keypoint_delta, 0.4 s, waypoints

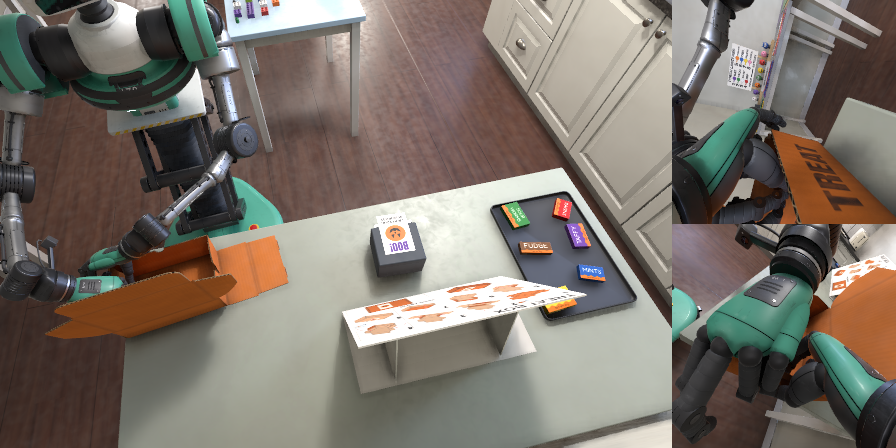R -554 879 321, -2 100 -4, 98 3 21, 14, tips 15 23 125, 24 51 125, 6 53 124, -10 41 64, -21 39 57. L -602 884 365, -27 81 -52, 96 22 -15, 83, tips 12 1 125, 24 -97 125, 6 -97 125, -10 -40 66, -22 -39 60. Base. Camera 927, -3 86 52, 100 4 0

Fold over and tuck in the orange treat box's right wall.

R500501499515500504487499498t503532489i496488494m499488494r500500496l500500497 L506505504479497502511501498t500482501i500499500m500500500r501503497l500500500 B500500500
